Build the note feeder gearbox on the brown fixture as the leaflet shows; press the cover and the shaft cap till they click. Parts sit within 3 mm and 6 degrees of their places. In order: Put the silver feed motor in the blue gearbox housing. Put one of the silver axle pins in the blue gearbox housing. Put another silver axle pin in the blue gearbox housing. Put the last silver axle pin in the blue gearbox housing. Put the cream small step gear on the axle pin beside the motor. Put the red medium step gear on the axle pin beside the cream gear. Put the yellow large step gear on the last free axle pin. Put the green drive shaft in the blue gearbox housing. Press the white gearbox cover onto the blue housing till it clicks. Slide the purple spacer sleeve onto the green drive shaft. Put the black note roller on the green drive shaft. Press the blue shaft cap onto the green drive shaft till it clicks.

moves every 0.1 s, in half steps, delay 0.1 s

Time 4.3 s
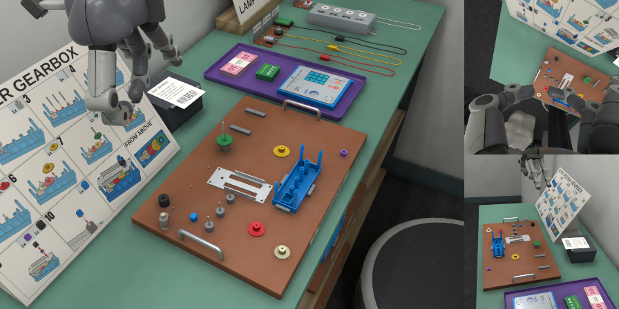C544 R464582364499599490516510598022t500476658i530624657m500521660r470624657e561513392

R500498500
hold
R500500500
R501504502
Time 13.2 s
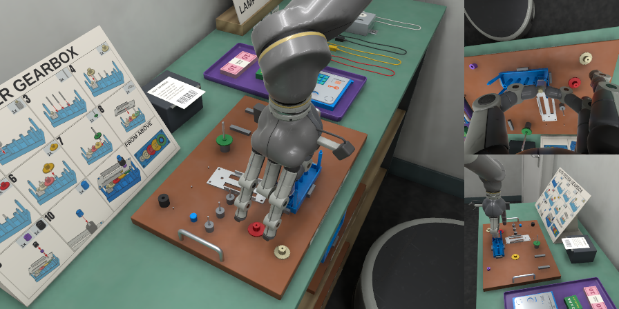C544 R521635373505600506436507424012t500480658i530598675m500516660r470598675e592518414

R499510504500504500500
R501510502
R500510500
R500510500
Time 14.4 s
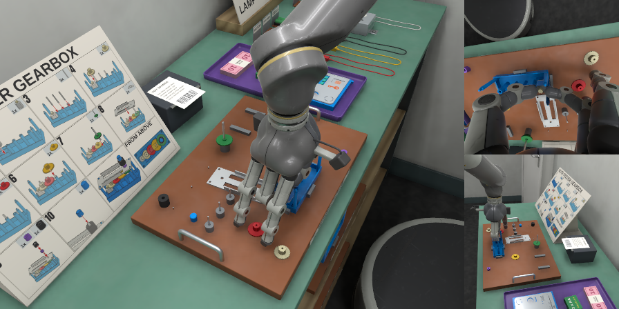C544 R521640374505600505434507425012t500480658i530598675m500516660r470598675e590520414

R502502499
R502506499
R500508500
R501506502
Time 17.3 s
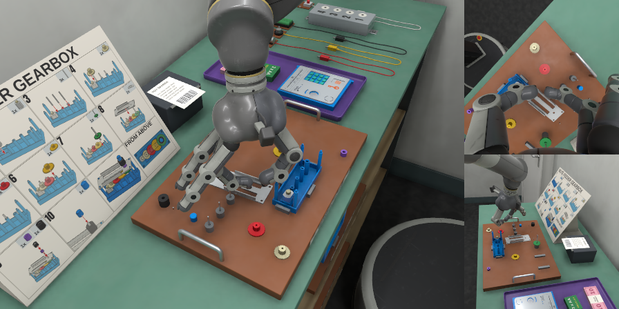C544 R504629367503596471401500490010t500481657i530624658m500515659r470623658e586525422

R456512484476560509500i500501499
R456512486477560513500i500503497m500501500
R458512483479560514500
R460514483482558516500
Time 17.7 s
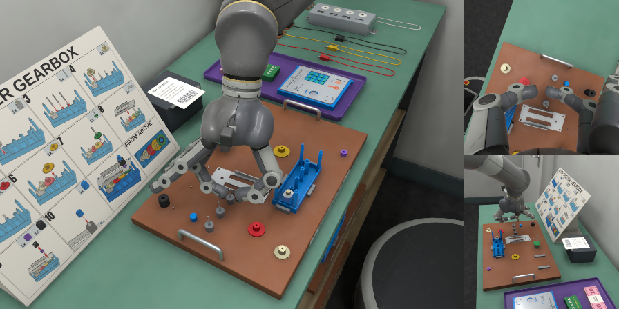C544 R493632363481589459407496536012t500481658i530622659m500517660r470624657e588523423

R462516484484554517500
R472516489488540516500
R483516492493526510500
R493512498497514505500
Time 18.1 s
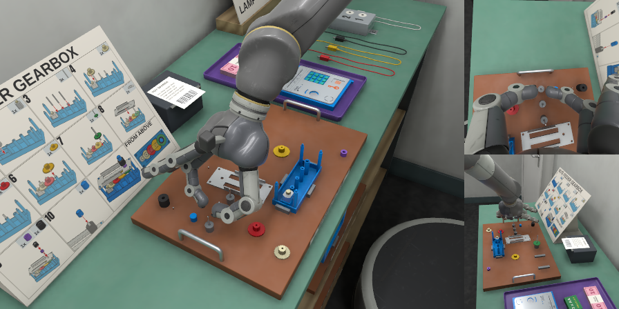C544 R485636360458582461425493566013t500481658i530622659m500517660r470624657e588522419

hold
hold
hold
R499510498
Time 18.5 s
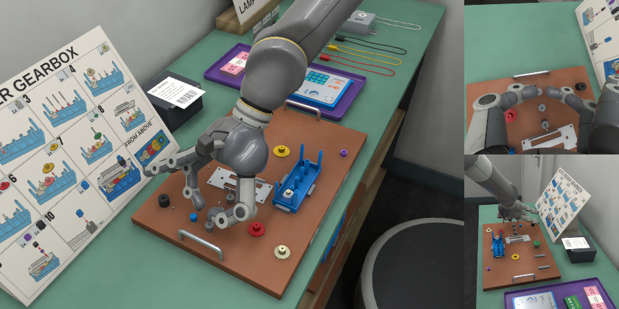C544 R484637360455581462428493569013t500481658i530622659m500517660r470624657e588522418

R499520498
R500524500
R500522500
R502516499
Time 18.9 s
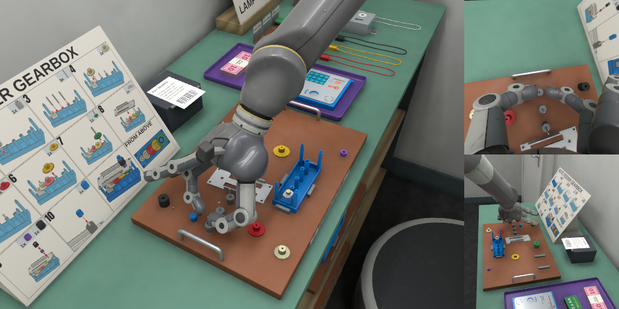C544 R484641360455581462428493569013t500481658i530622659m500517660r470624657e586524419

R500512500
R500506500
hold
hold
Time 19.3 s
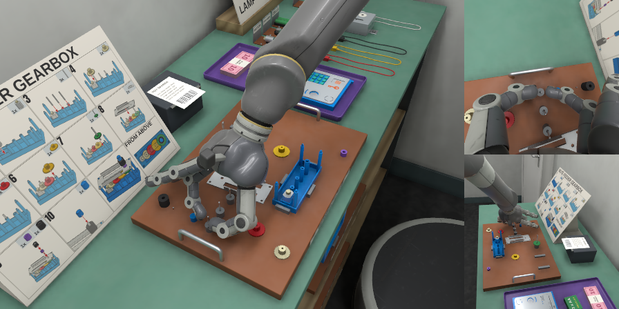C544 R484643359455581462428493569013t500481658i530622659m500517660r470624657e585525419

hold
Rt500504500i500502498m500496500
Rt500505500m500495500
hold
Rt500504500i500503497m500495500
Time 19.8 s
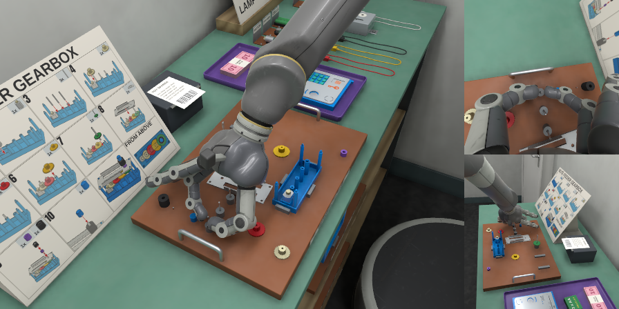C544 R484643359455581462428493569005t500485658i530621660m500513660r470624657e585525419

Rt500503500m500495500
Rt500503500m500495500
Rt500499500m500499500
Rt500501499i500502498m500497498r500497502
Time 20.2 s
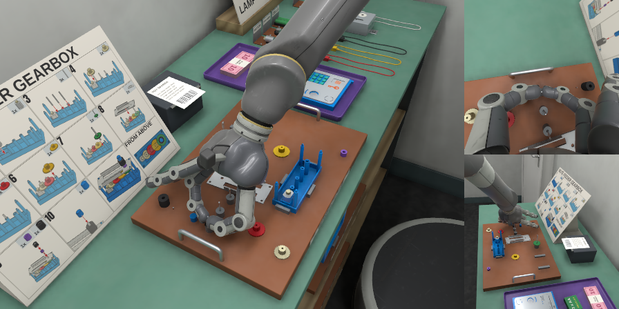C544 R484643359455581462428493569000t500487658i530621660m500510661r470624657e585525419

R501498502t500502498i500498502m500495496r500493506
R501490502i500494505r500493506
R502482499t500504498i500492506m500495497r500492506
R502476499i500492506m500495498r500492506
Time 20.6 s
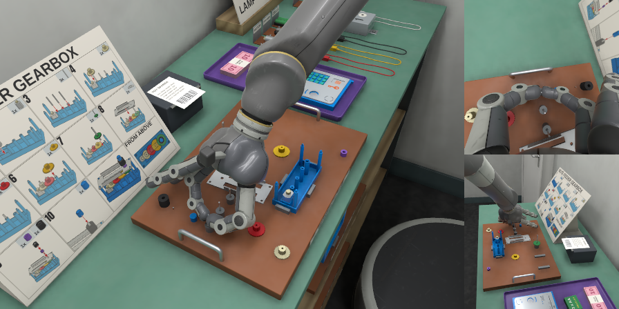C544 R485641360455581462428493569000t500487657i530616665m500509659r470617663e586524419

R505472503i500493505r500492506
R517464510t500503499i500494504r500492505
R536458517r500492505
R558458529i500496502r500492505
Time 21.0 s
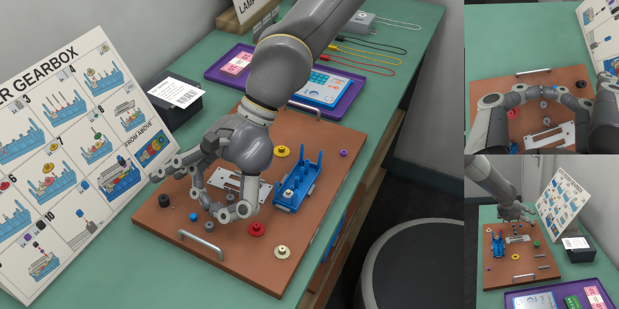C544 R489633362455581462428492569000t500487657i530608670m500509660r470607670e593518420

R575462534i500497502r500492505
R584466538i500496502r500492504
R586470539i500496502r500494503
R582480539
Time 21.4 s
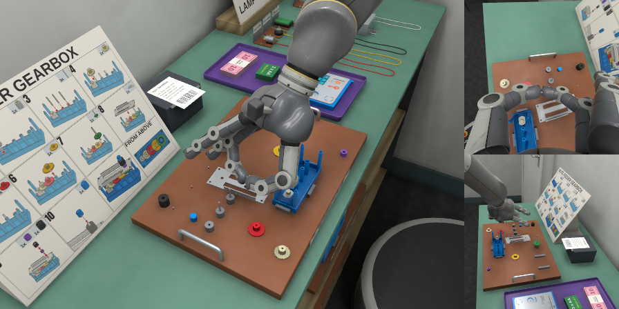C544 R507625369454581462428492569000t500487657i530603673m500509660r470598675e610508425

R575496536i500497501r500496502
R561522530i500496502
R546544522
R529550512i500496502
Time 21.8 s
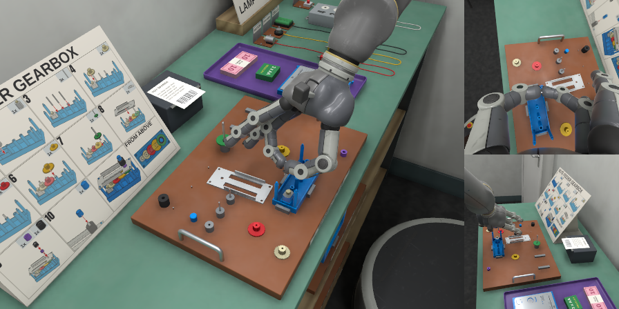C544 R521629376455581462428492569000t500487657i530599675m500509660r470595676e618506432

R514542506
R505524503
hold
Ri500498500
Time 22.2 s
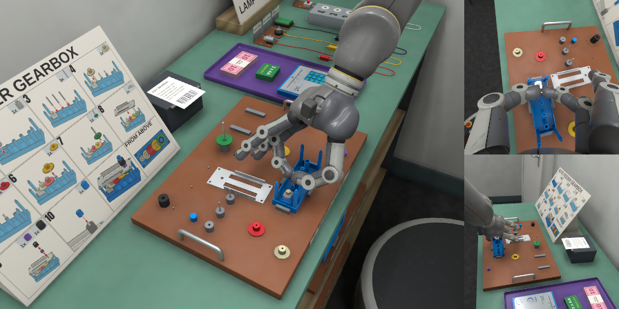C544 R522635377455581462428493569000t500487657i530597676m500509660r470595676e615509435

hold
R500500500
R500504500
R500508500
R500508500
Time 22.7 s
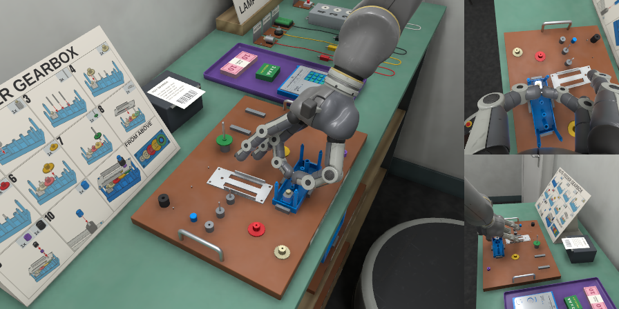C544 R522636377455581462428493569000t500487657i530594676m500509660r470595676e614509435

R500506500
R500506500
R500506500
hold
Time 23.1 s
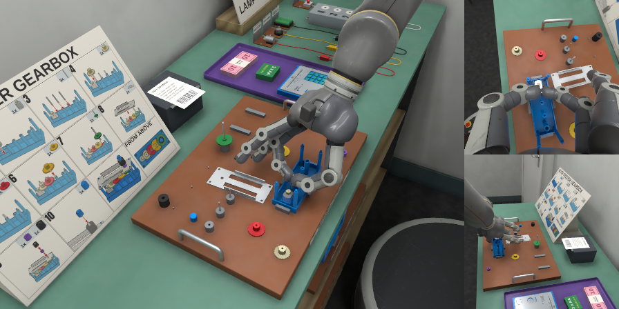C544 R522637377455581462428493569000t500487657i530595676m500509660r470595676e613510436

hold
hold
R500502500
R500506500
R500508500
